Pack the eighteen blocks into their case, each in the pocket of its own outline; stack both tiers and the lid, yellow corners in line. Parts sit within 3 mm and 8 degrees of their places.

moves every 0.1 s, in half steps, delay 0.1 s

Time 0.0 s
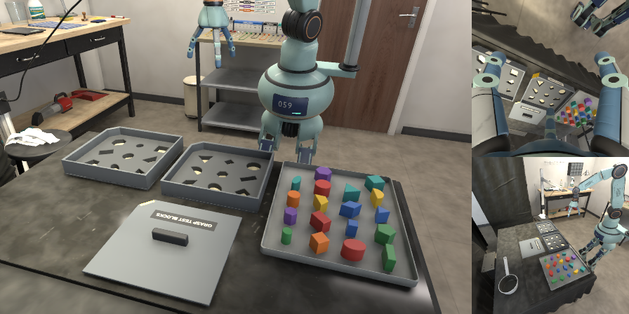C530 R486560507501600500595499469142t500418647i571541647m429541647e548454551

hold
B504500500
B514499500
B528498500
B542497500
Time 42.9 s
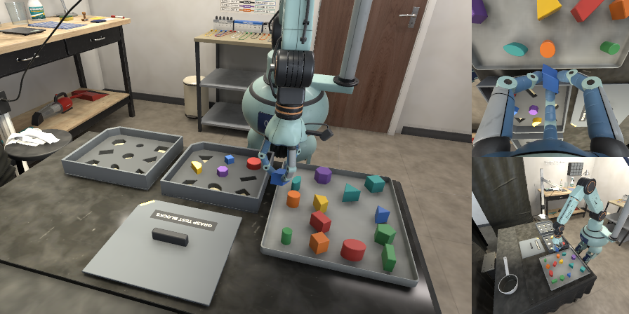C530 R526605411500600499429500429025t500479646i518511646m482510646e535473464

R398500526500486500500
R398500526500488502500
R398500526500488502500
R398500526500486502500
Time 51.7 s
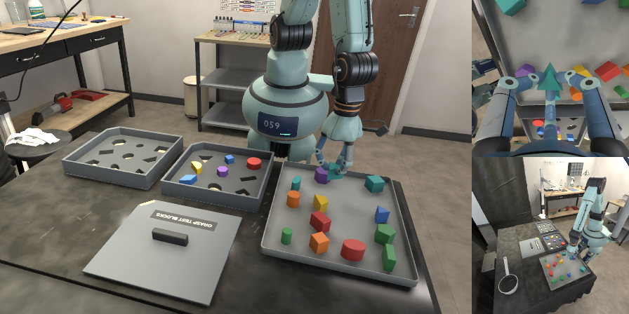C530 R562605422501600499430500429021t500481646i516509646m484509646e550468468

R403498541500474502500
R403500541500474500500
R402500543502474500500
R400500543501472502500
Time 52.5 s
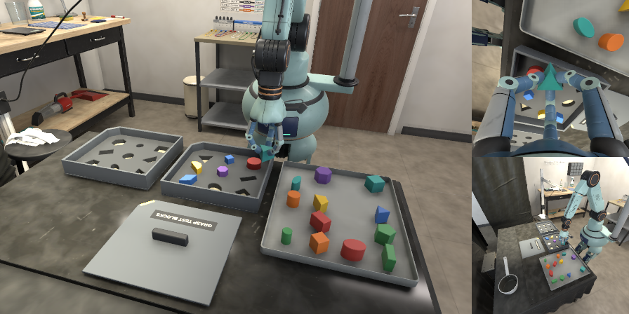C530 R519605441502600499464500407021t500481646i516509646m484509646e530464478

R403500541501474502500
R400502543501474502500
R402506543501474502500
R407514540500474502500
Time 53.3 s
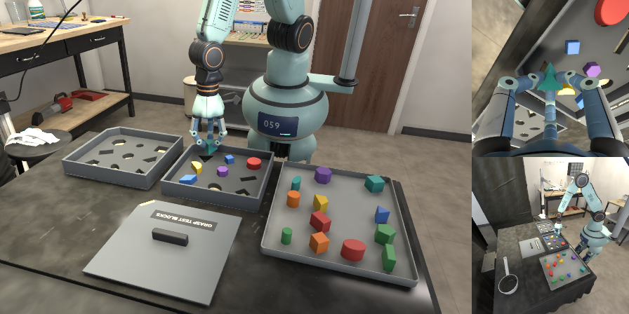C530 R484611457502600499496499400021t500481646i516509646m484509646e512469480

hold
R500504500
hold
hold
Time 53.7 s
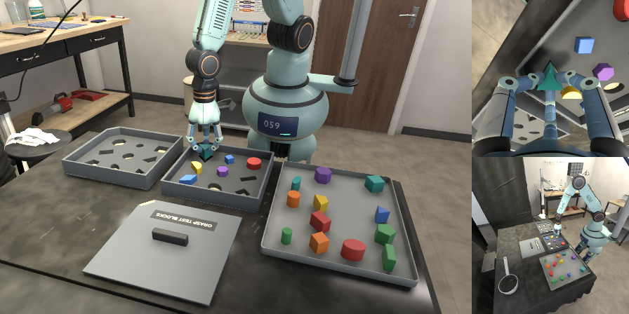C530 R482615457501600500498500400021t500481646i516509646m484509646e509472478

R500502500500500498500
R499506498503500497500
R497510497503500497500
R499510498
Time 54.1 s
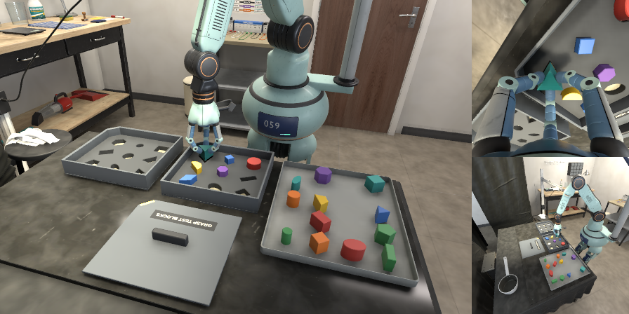C530 R482616457503600501498501400021t500481646i516509646m484509646e508473477

R500510500
R500510500
R500510500
R500508500
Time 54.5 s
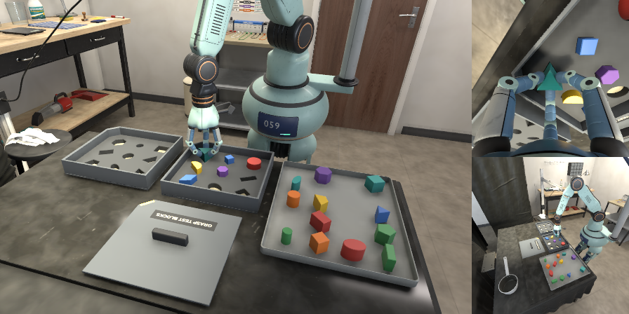C530 R482618457503600501498501400021t500481646i516509646m484509646e506475476

R500508500
R500510500
R500508500
R500504500
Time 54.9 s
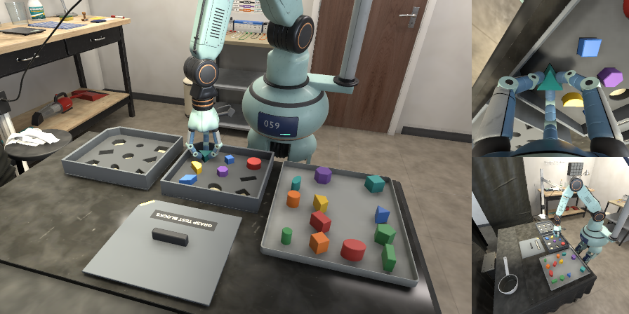C530 R482620457503600501498501400021t500481646i516509646m484509646e505476475

hold
hold
Rt500507497i493495496m508496496
R500502498t500502499i497498499m503499499
Rt500499500i501501500m499500500
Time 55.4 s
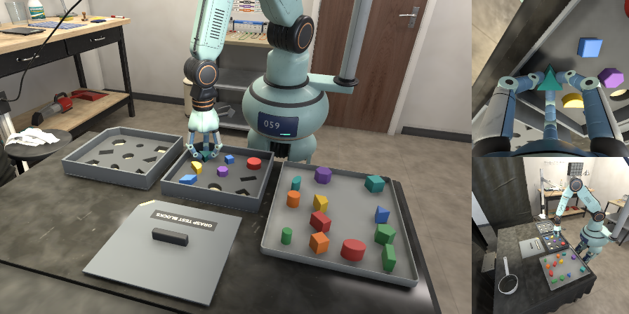C530 R482620457503600501498501400021t500481646i516509646m484509646e505476475

R500496500t500497500i503502500m497502500
R500486500t500496500i503502500m497502500
R500474500
R502462499i502501500m498501500
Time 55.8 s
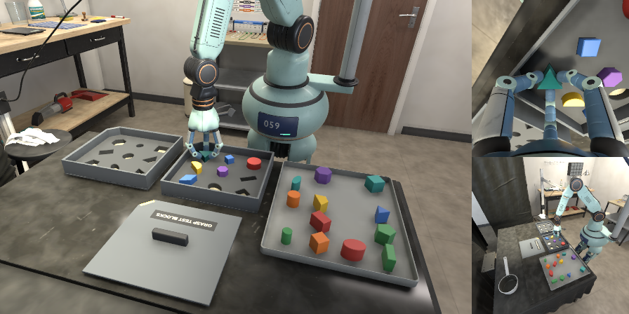C530 R482619457503600501498501400027t500478646i518510646m482511646e506475475

R508456494i502501500
R521470481500496500500t500499500m498501500
R539488462500492500500i502501501m499501501
R558498443500486500500m499501501
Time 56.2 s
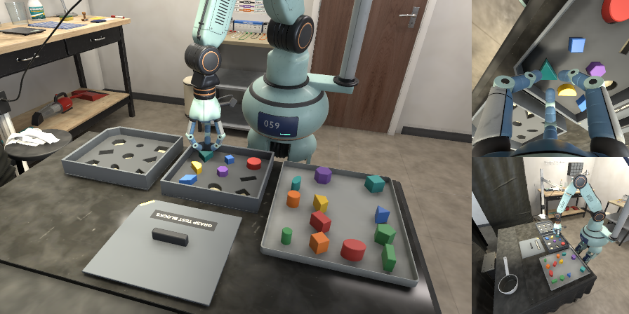C530 R484611455503600501499501400032t500476646i520512646m480512646e511470479

R572500430500484500500
R575500426498484500500
R577500425498484500500
R577500425498482500500
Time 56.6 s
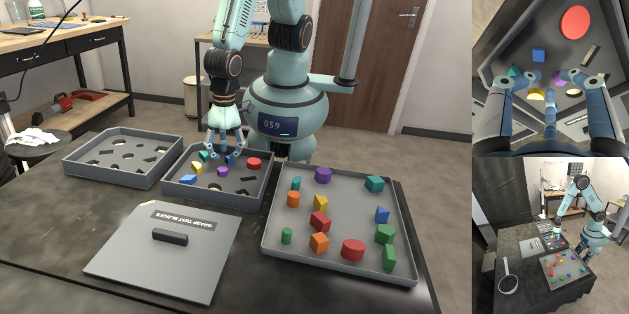C530 R498611441502600501510501401034t500475646i522512647m479513647e520471473

R577500425498482500500
R577500427499484498500
R577500425499484498500
R575500424498484500500
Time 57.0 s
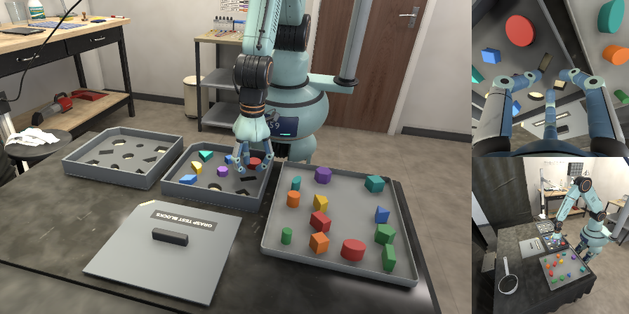C530 R515611424501600501523501403034t500475646i522512647m479513647e529473465

R577500425498482500500
R577500425498482500500
R577500425498484500500
R577500425498484500500
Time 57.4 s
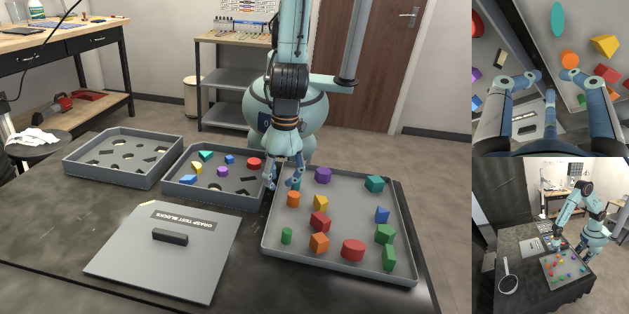C530 R532611407501600501536501407034t500475646i522512647m479513647e537478458

R577500425498482500500
R577500427498484500500
R577500427498484500500
R577500425500482500500
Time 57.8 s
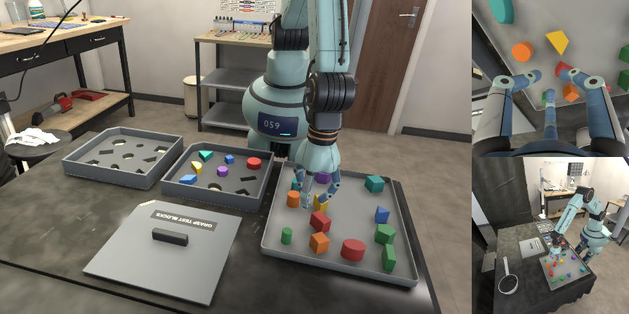C530 R549611391500600501547500412034t500475646i522512647m479513647e546486451

R577500425500482500500
R578500423498484500500
R575502426498484500500
R572508430498484500500
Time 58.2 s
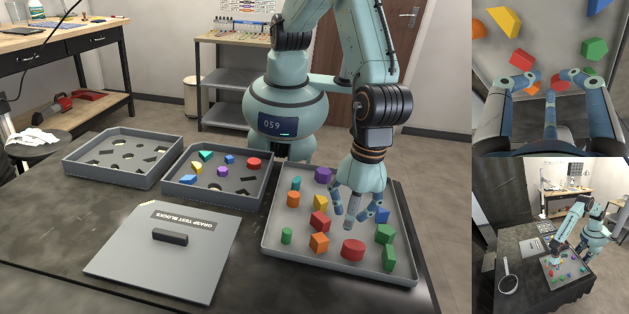C530 R566611374500600501558501419034t500475646i522512647m479513647e555498444

R566516436498486500500
R547520452498490500500
R528518470498494500500
R514510487
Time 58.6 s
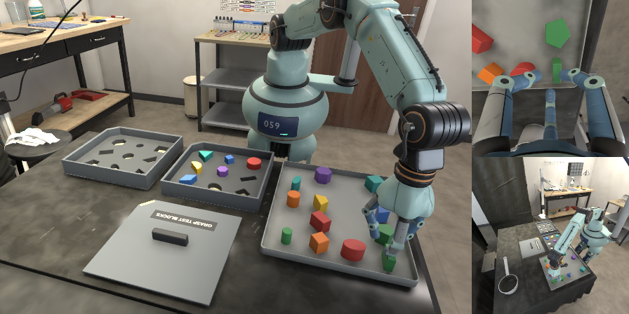C530 R580614361500600501567501425034t500475646i522512647m479513647e563515437

R505504497498498500500
hold
hold
R499514498
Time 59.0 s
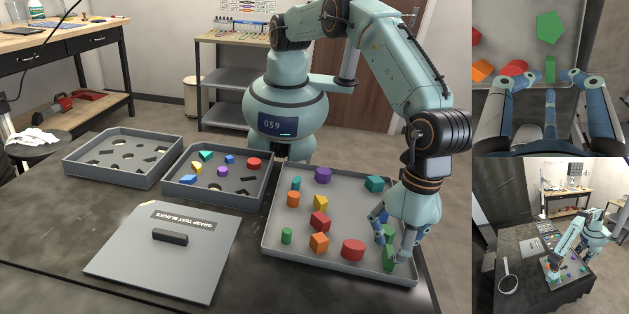C530 R582615359500600500568500427034t500475646i522512647m479513647e564518437

R500528498
R500528498500498500500
R500520498
hold
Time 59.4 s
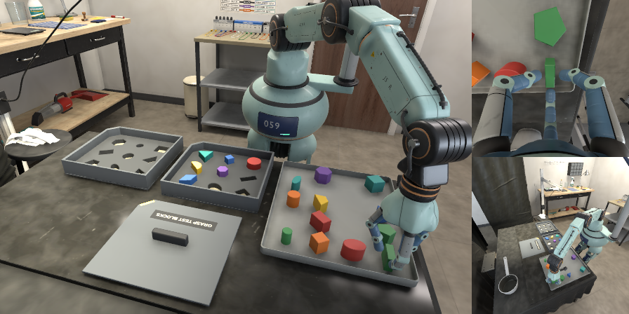C530 R582620359500600500568500427034t500475646i522512647m479513647e564522436

hold
R500500500
hold
Rt500505500i495497500m505497500
Rt500510500m509495500
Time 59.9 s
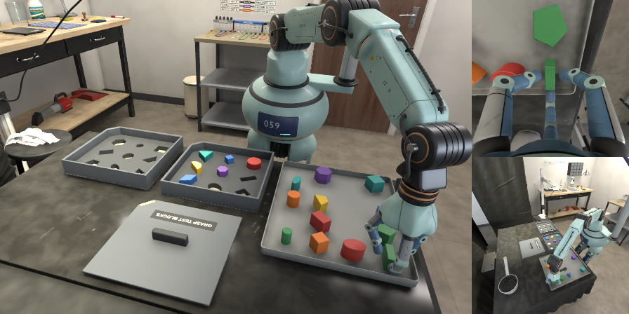C530 R582621359500600500569500427032t500476646i521512647m479512647e564522436

Rt500507500i495497500m504497500
Rt500505500i495497500m505497500
Ri497498499m503498499
Rt500505498i492496496m508495496
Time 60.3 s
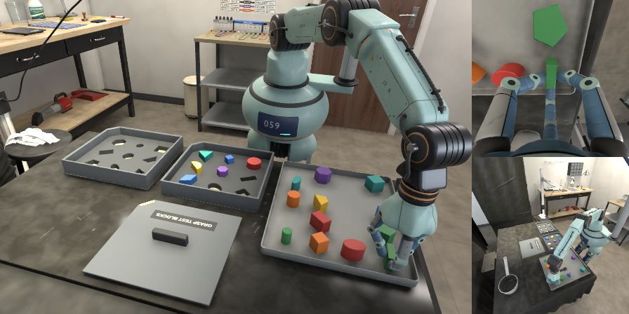C530 R582621359500600500569500427019t500483647i516509647m485509647e564522436

Rt500508496i489494494m511493494
hold
R500498500m509495495
R500486502
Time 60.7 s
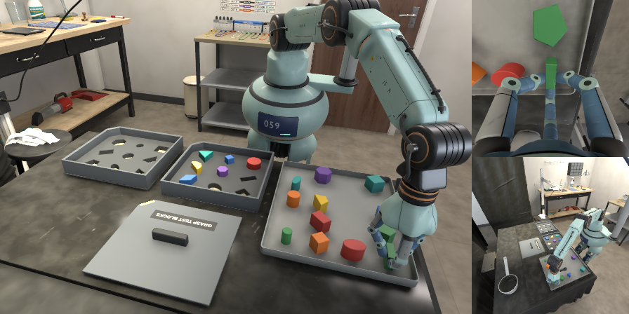C530 R582621359500600500569500427015t500485646i514508646m487507646e564522436

R494470507500502500500
R478448521500510500500
R461434538500518500500
R442440555500524500500
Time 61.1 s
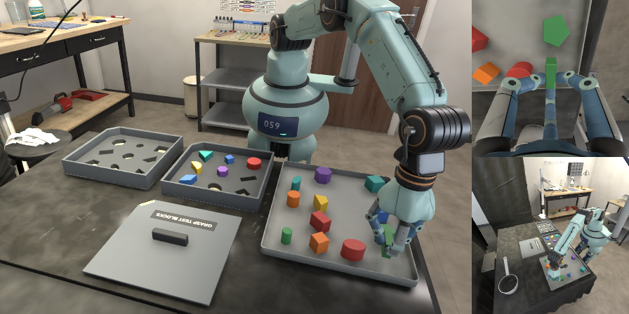C530 R577611363500600500563500422015t500485646i514508646m487508646e561508439

R429458568500528500500t500508496i490493495m510494495
R423478575502530500500
R422492577502532499500
R422498577502534499500m509494495
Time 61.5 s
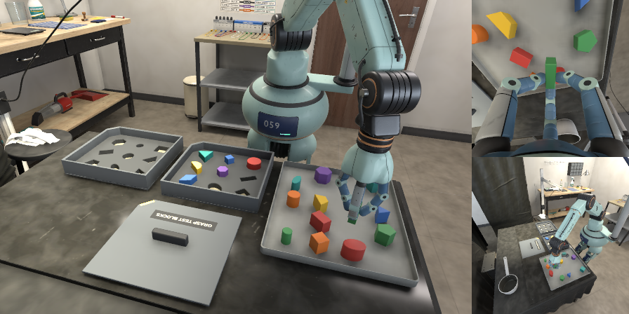C530 R561605379500600499544499410015t500485646i514508646m488507646e552490448

R418500580502534500500
R420500579502534500500
R422500577500532500500
R422500577500532500500
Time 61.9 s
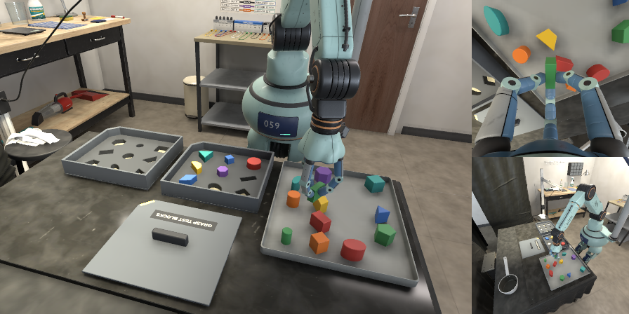C530 R543605397501600499520499402015t500485646i514508646m487507646e543479457

R420500577502532500500
R418500578502534500500
R420500579502534500500
R422504577502532500500
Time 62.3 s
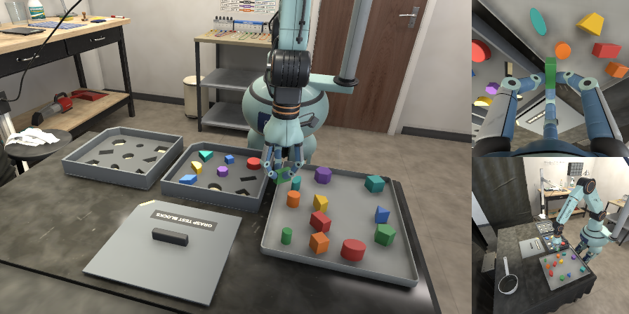C530 R528605412501600499497499400015t500485646i514508646m487507646e537473463

R425512574501530502500
R436530564501526502500
R450544549500520500500
R470542527500512500500
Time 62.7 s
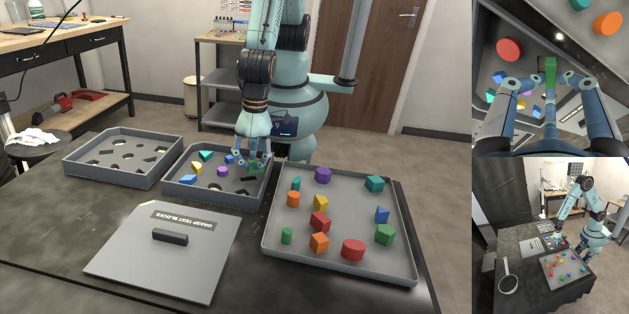C530 R513610427500600499476499403015t500485646i514508646m487507646e529471468

R487530511i491493494m508493495
R497516503
hold
hold
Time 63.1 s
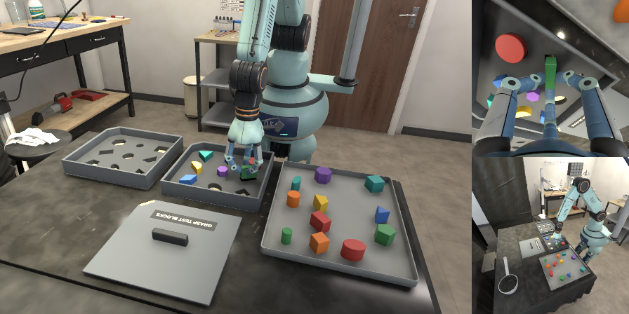C530 R510615429500600499473499404015t500484646i514507646m487507646e525474466

hold
R500504500502498499500t500510495i492493495
R500510498505494495500
R500512498505494495500
R500512500
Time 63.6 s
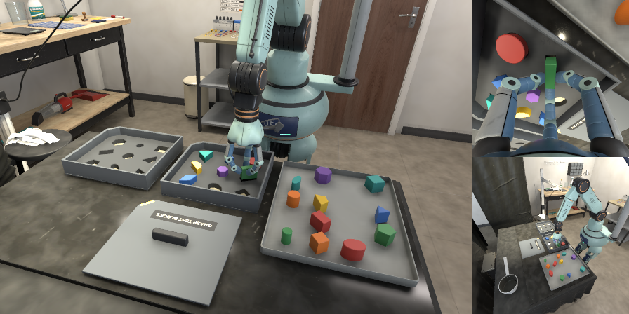C530 R510616429502600501475502403015t500484646i514507645m487507646e525475465

R500510500
R500510500
R500512500
R500512500
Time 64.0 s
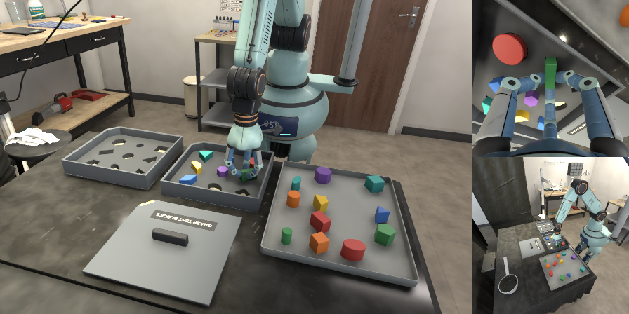C530 R510619429503600502476503403015t500485646i514507645m487507645e524477463

R500510498
hold
R500502500
R500500500
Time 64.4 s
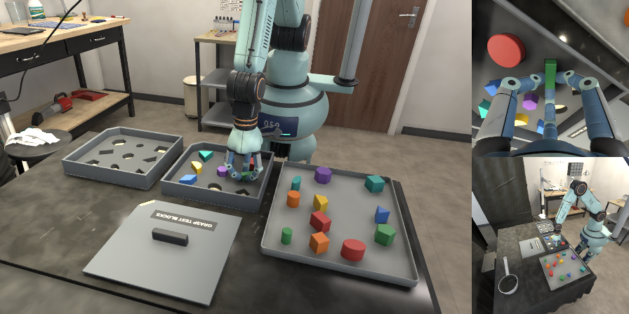C530 R510621429503600502476503403015t500484646i514507645m487507645e523479462

hold
Rt500506497i495495497m505497497
R500502500t500502499i499499499m501499499
Rt500499500i501501500m499501500
R500500498t500497500i503502500m497502500
R500494498t500493500i506503500m493504500
R500484500t500489500i509505500m490506500
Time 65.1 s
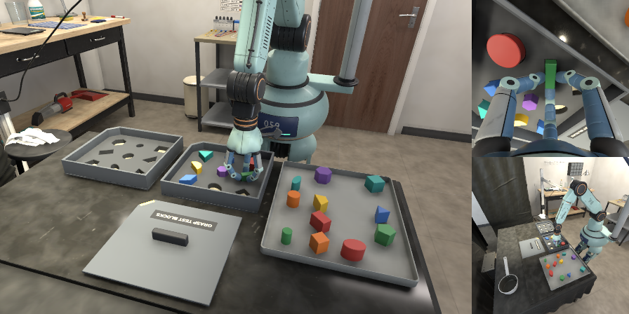C530 R510621429503600502476503403019t500482646i516509646m486508646e523479461

R502472500i507504501m492505501
R502458499t500495501i504503501
R507456489500504500500
R520472470500508500500
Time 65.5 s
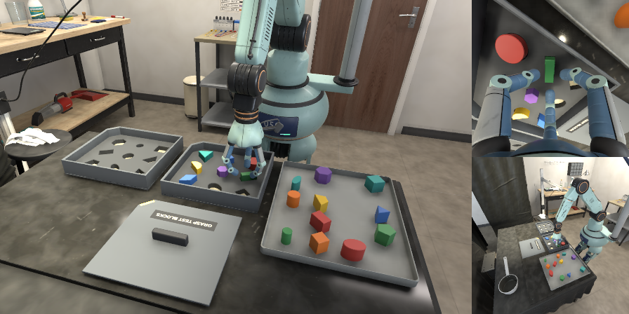C530 R511614429503600502476503403039t500472647i524513646m477513646e526474466

R534490449500510500500
R547498429500516500500
R555500415500520502500
R558500410500520502500
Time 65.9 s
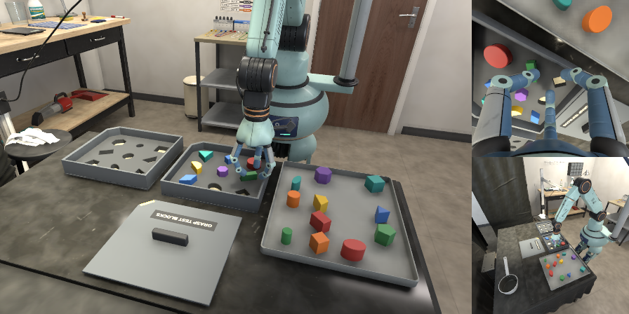C530 R517611419502600502468503405039t500472647i524514647m476513646e530475463

R560500410498520500500
R560500410498520500500
R558500410498520501500
R558500410498520501500
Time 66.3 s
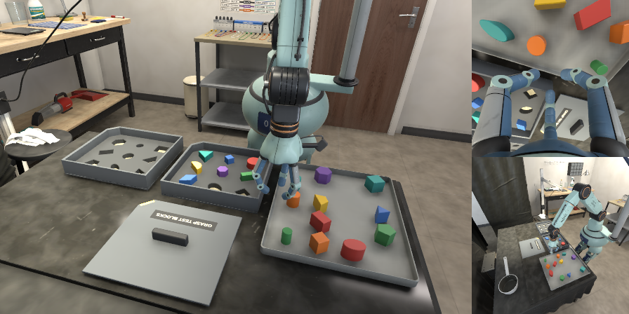C530 R532611396501600502452502412039t500472647i524514647m476513646e538485452

R558502412498520501500
R557508415498518500500
R550516426498516500500
R535520445498512501500
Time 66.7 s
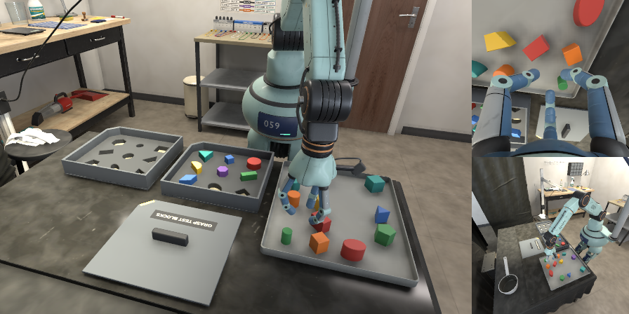C530 R544612377500600501439501420039t500472647i524514647m476513646e545497444

R521516468498506501500
R507508487
hold
R500500500
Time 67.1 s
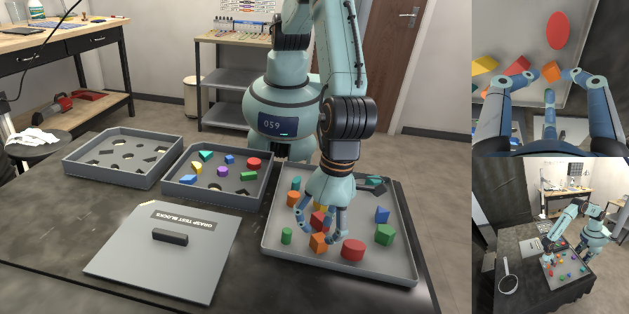C530 R548615371499600501436500423039t500472647i524514647m476513646e547502442

hold
R500504500
R500516500
R500528500
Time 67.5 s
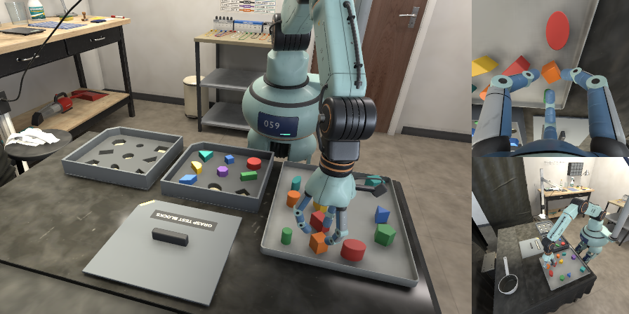C530 R548617371500600500436500423039t500472647i524514647m476513646e547502441

R500526498
R500520500
hold
hold
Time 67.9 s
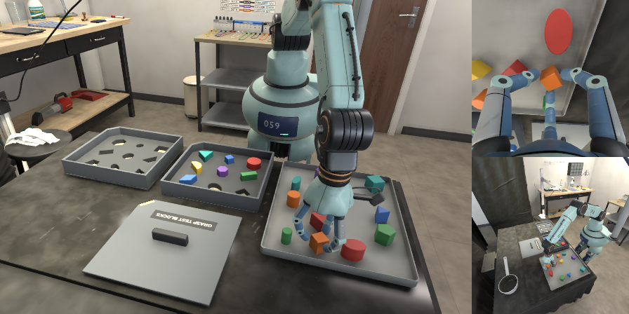C530 R548621371499600500436500423039t500472647i524514647m476513646e547505440

hold
Rt500503500i498499500m502499500
Rt500506500i496498500m504498500
Ri496498500
Rt500506500i496498500m504498500
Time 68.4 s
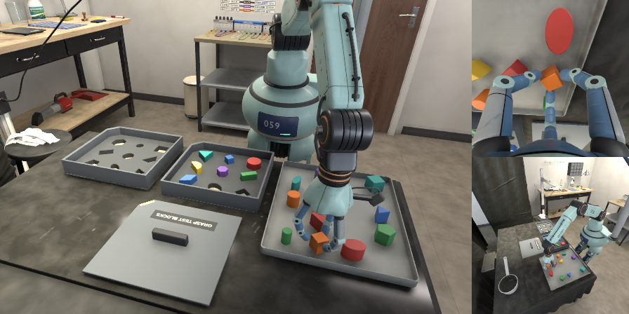C530 R548621371499600500436500423033t500476647i521512647m479512647e547505440

Rt500501500i496497500m500501500
Rt500504498i495497498m505497498
Rt500508496i491495495m509494495
Rt500509496i491495495m511493495
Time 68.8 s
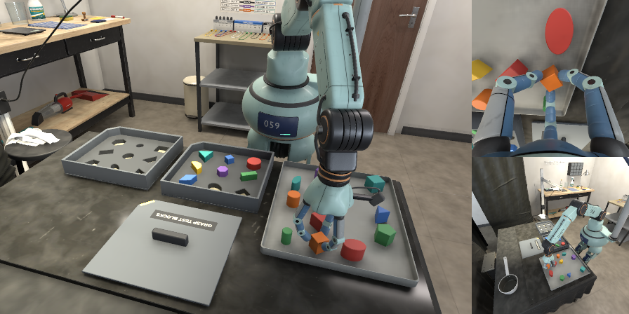C530 R548621371499600500436500423030t500478647i519511646m479512646e547505440

Rt500507497i493496497m509494496
R500490500
R498478501
R486460515i493497497
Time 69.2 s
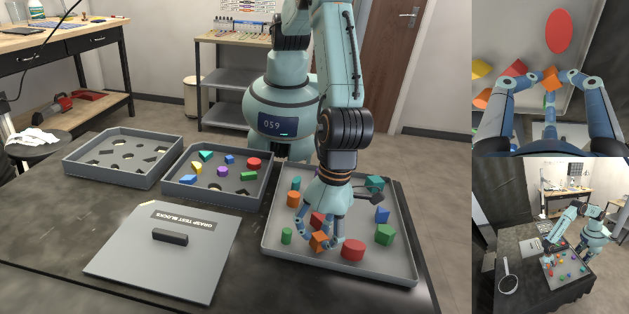C530 R548619371499600500436500423029t500478646i519511646m480512646e547503441

R472442530500498500500
R457440549500494500500
R442450564500494500500
R432470571500494500500t500508497i492496496m510493495
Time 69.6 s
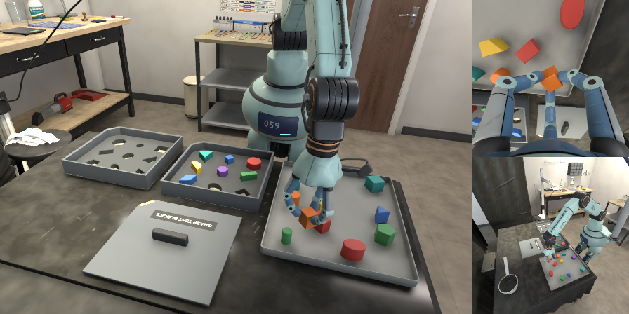C530 R541608379500600499438499421029t500478646i519511646m480512646e543493446

R429488577500492500500t500509497i490495496m511492495
R429498577502492500500t500508497i492496496m510492495
R429498575502494500500t500506497i493497497m509493496
R429504575502494500500t500508497i492496497m510493496
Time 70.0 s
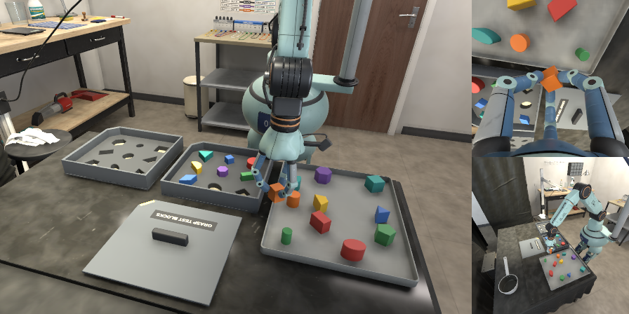C530 R525605396500600499443499418029t500478646i518511646m480512646e536481456

R429510575500492500500t500507497i494497497m509494496
R438526567500492500500
R454542550
R471544532502498500500t500506498i494497498
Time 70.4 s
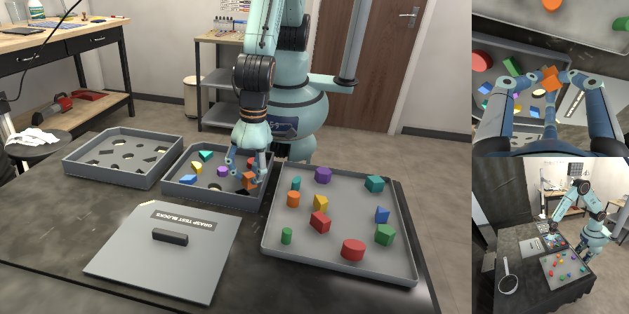C530 R510611413501600499447499415029t500478646i519511645m479512646e527478462

R486530513t500507498i493496498m509493496
R497518503
hold
R500500500500500502500
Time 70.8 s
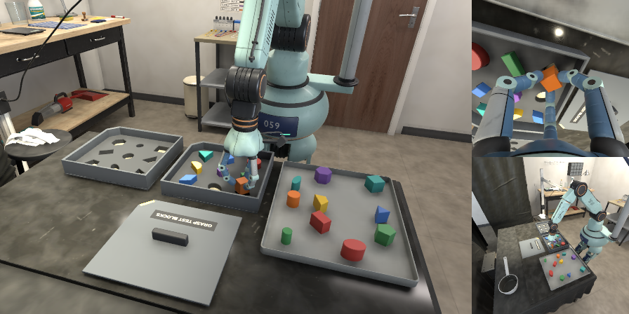C530 R508615414500600499447500415029t500478647i518511646m479512646e525480460

hold
hold
hold
R500504500502498499500
R500508498503498495500
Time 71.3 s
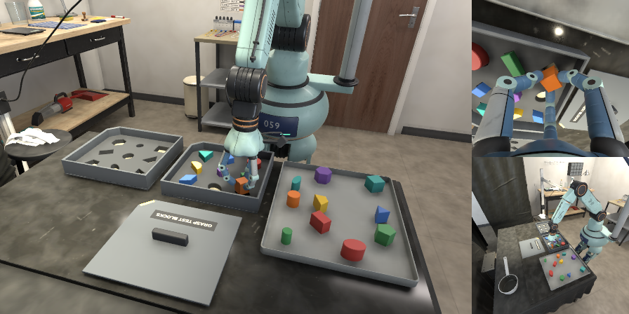C530 R508615414500600499448499415029t500478647i518511646m479512646e525480460

R500510498503498495500
R500512498
R500512500
R500510500
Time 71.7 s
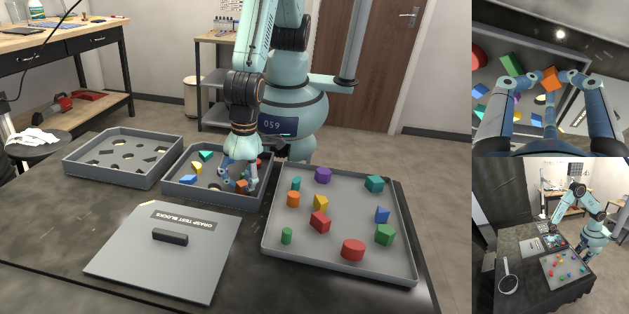C530 R509618414503600501449502414029t500478647i518511646m479512646e524482458

R500510500
R500512500
R500510500
hold
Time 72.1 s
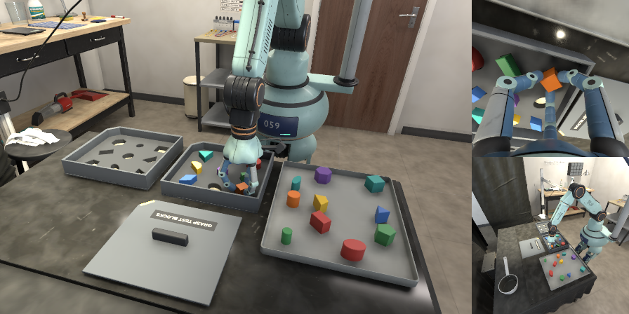C530 R509620414503600501449502414029t500478647i518511646m479512646e524484457

hold
R500502500t499506498i495497498m508495497
R500502498t500502499i498499499m503498499
Rt500499500i501500500m499500500
